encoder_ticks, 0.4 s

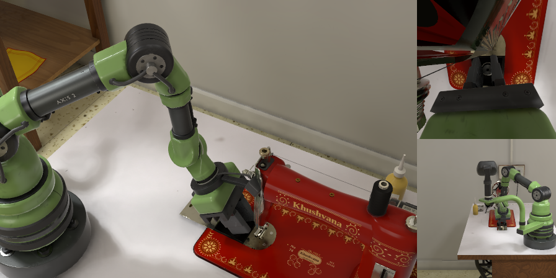R joints 3 64 112 47 -33 3, 358 -70 18, 43 -32 -85, -60 -80 0, 19. Camera 200 -637 799, 13 70 -70, 97 -23 -5
2078,2775,3318,2587,1670,2083,19

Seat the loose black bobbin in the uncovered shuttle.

2078,2780,3316,2585,1668,2087,16
